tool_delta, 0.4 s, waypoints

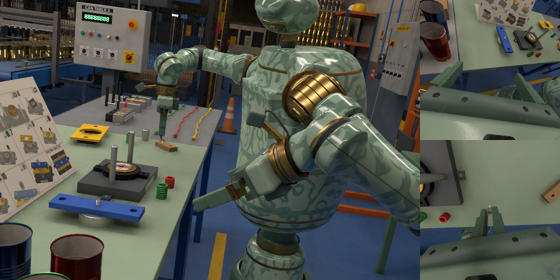R -113 348 1374, 0 100 1, -9 -1 100, 12. L 49 255 673, -67 59 45, 47 -14 87, 110. Base. Camera 470, 3 25 97, 99 -13 0

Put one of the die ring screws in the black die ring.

R519401499501501452488 L500501500500500500500 B500501499
